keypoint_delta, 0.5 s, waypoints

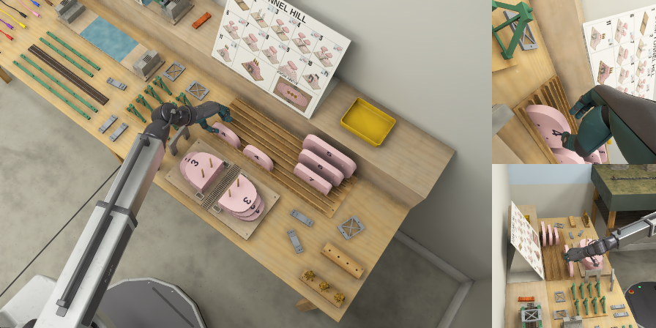R -86 1304 646, 52 82 -24, 54 -10 84, 35, tips 15 23 122, 21 72 123, 4 72 123, -13 72 119, -27 74 108. Base. Camera 1386, 0 93 36, 100 0 0

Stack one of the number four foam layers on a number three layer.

R502535498507498508496500492t500505500i500497500m500493500r500495500l500494500 B500500500
